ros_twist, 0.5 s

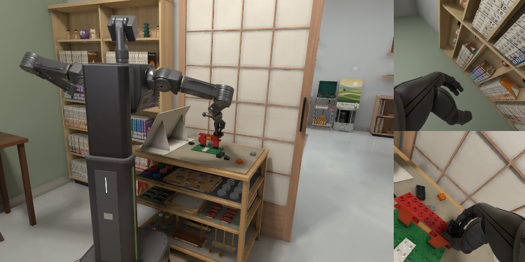R 494 -442 135, 0 1 -100, 96 -27 0, 26, tips 12 20 104, 20 58 105, 5 59 105, -9 35 47, -18 35 43. L 440 600 346, 54 45 -71, -54 -45 -71, 41, tips 13 -12 104, 20 -66 105, 5 -66 105, -8 -33 55, -18 -33 50. Base. Camera -1158 -622 578, 95 19 -25, 20 -98 3

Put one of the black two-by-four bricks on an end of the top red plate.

right_twist: {linear: {x: 0.001, y: -0.002, z: -0.012}, angular: {x: 0.00, y: 0.00, z: -0.01}}
right_gripper: {position: 0.011}
right_thumb: {thumb_x: 0.000, thumb_y: 0.000, thumb_z: 0.000}
right_index: {index_x: 0.000, index_y: 0.000, index_z: 0.000}
right_middle: {middle_x: 0.000, middle_y: 0.000, middle_z: 0.000}
right_ring: {ring_x: 0.000, ring_y: 0.000, ring_z: 0.000}
right_little: {little_x: 0.000, little_y: 0.000, little_z: 0.000}
left_twist: {linear: {x: 0.000, y: 0.000, z: 0.000}, angular: {x: 0.00, y: 0.00, z: 0.00}}
left_gripper: {position: 0.041}
left_thumb: {thumb_x: 0.000, thumb_y: 0.000, thumb_z: 0.000}
left_index: {index_x: 0.000, index_y: 0.000, index_z: 0.000}
left_middle: {middle_x: 0.000, middle_y: 0.000, middle_z: 0.000}
left_ring: {ring_x: 0.000, ring_y: 0.000, ring_z: 0.000}
left_little: {little_x: 0.000, little_y: 0.000, little_z: 0.000}
cmd_vel: {linear: {x: 0.000, y: 0.000}, angular: {z: 0.000}}
